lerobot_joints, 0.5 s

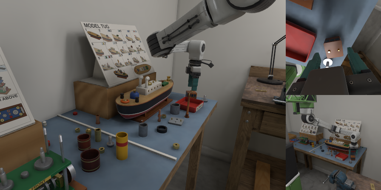R joints 25 63 89 84 -63 -89 -128, 475 -473 77, 0 1 -100, 32 -95 0, 72. Torso joints 552. Base. Camera 428 626 376, 29 -90 -32, -95 -31 3
{"j1.pos": 25.4, "j2.pos": 63.2, "j3.pos": 88.7, "j4.pos": 84.2, "j5.pos": -63.1, "j6.pos": -89.0, "j7.pos": -128.5, "grip.pos": 76, "t1.pos": 552.4, "forward.pos": 0.0, "left.pos": 0.0, "turn_left.pos": 0.0}

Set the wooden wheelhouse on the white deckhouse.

{"j1.pos": 25.2, "j2.pos": 60.7, "j3.pos": 89.5, "j4.pos": 81.7, "j5.pos": -61.1, "j6.pos": -86.3, "j7.pos": -126.5, "grip.pos": 76, "t1.pos": 552.3, "forward.pos": 0.1, "left.pos": 0.0, "turn_left.pos": 0.0}
